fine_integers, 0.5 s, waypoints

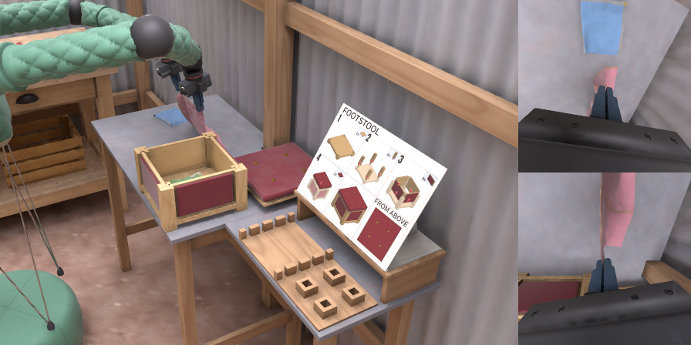R 802 -169 182, 13 0 -99, 95 27 12, 2. L 806 37 182, 23 0 -97, 97 2 23, 2. Base. Camera 43 -1941 1103, 42 74 -53, 87 -49 1
80239,-16933,18219,18289,24227,1121,173,80595,3689,18239,20713,21182,2374,170,0,0,0

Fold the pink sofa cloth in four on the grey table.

76099,-16906,14492,17518,24296,1510,45,76389,3687,14525,20253,20743,3163,0,0,0,-3
